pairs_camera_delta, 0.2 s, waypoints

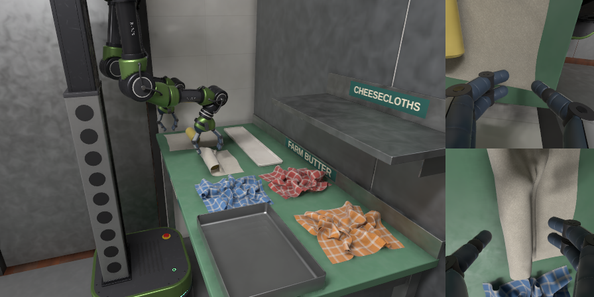R -60 0 1340, 15 89 42, 95 -25 20, 74, tips 0 -46 145, 12 45 147, -12 45 147. L -299 -115 1684, 7 91 40, -95 18 -26, 29, tips 0 24 146, 12 -22 147, -12 -23 147. Base. Camera 1393, -1 -92 -39

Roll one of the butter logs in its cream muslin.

R: position x=+9 y=+18 z=+10 rotation rx=-1.3 ry=-1.3 rz=+3.1 grip=+6 thumb thumb_x=+0 thumb_y=-2 thumb_z=+0 index index_x=+0 index_y=+4 index_z=+0 middle middle_x=+0 middle_y=+4 middle_z=+0 | L: position x=+0 y=+0 z=+0 grip=+1 thumb thumb_x=+0 thumb_y=+0 thumb_z=+0 index index_x=+0 index_y=+0 index_z=+0 middle middle_x=+0 middle_y=+1 middle_z=+0 | base forward=+0 left=+0 turn_left=+0.0
